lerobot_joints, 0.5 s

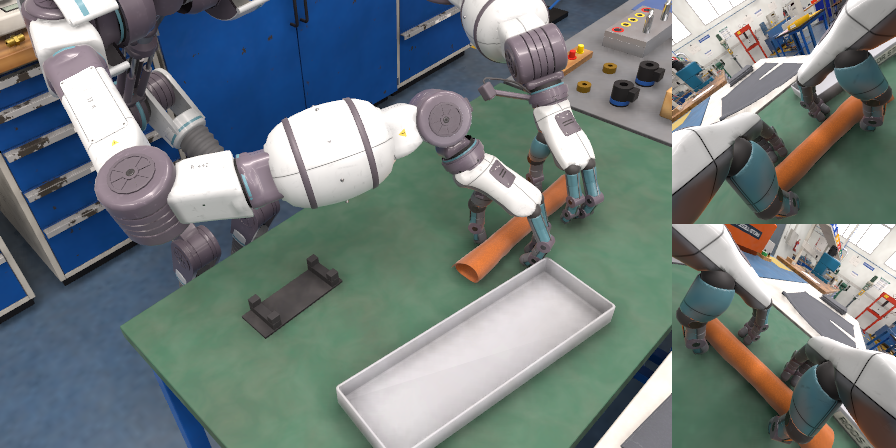R joints 113 22 -75 81 50 -72 48, 925 32 20, 0 1 -100, 98 19 1, 62, tips 21 17 153, 30 99 154, 6 100 155. L joints 117 41 -81 83 69 -58 27, 935 176 20, 0 -3 -100, -95 31 -1, 62, tips 21 -17 153, 30 -99 154, 6 -99 154. Torso joints 289. Camera 1264 -672 744, -54 52 -66, 74 67 -7
{"right_j1.pos": 113.0, "right_j2.pos": 22.0, "right_j3.pos": -74.6, "right_j4.pos": 81.2, "right_j5.pos": 49.7, "right_j6.pos": -72.2, "right_j7.pos": 48.4, "right_grip.pos": 52, "right_thumb_x.pos": 21.2, "right_thumb_y.pos": 16.7, "right_thumb_z.pos": 153.2, "right_index_x.pos": 29.6, "right_index_y.pos": 98.8, "right_index_z.pos": 154.3, "right_middle_x.pos": 5.8, "right_middle_y.pos": 99.7, "right_middle_z.pos": 154.6, "left_j1.pos": 117.2, "left_j2.pos": 41.5, "left_j3.pos": -80.9, "left_j4.pos": 83.2, "left_j5.pos": 68.6, "left_j6.pos": -57.8, "left_j7.pos": 27.2, "left_grip.pos": 52, "left_thumb_x.pos": 21.0, "left_thumb_y.pos": -17.1, "left_thumb_z.pos": 153.2, "left_index_x.pos": 30.2, "left_index_y.pos": -99.2, "left_index_z.pos": 154.4, "left_middle_x.pos": 5.6, "left_middle_y.pos": -99.3, "left_middle_z.pos": 154.5, "t1.pos": 288.7}

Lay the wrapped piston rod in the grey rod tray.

{"right_j1.pos": 113.1, "right_j2.pos": 21.5, "right_j3.pos": -74.5, "right_j4.pos": 80.1, "right_j5.pos": 50.7, "right_j6.pos": -72.6, "right_j7.pos": 47.5, "right_grip.pos": 42, "right_thumb_x.pos": 21.4, "right_thumb_y.pos": 23.3, "right_thumb_z.pos": 153.3, "right_index_x.pos": 29.6, "right_index_y.pos": 92.4, "right_index_z.pos": 154.3, "right_middle_x.pos": 5.9, "right_middle_y.pos": 93.1, "right_middle_z.pos": 154.4, "left_j1.pos": 117.3, "left_j2.pos": 41.2, "left_j3.pos": -81.0, "left_j4.pos": 82.7, "left_j5.pos": 68.7, "left_j6.pos": -58.1, "left_j7.pos": 26.9, "left_grip.pos": 41, "left_thumb_x.pos": 21.1, "left_thumb_y.pos": -24.5, "left_thumb_z.pos": 153.3, "left_index_x.pos": 30.2, "left_index_y.pos": -92.3, "left_index_z.pos": 154.4, "left_middle_x.pos": 5.6, "left_middle_y.pos": -93.0, "left_middle_z.pos": 154.4, "t1.pos": 288.5}
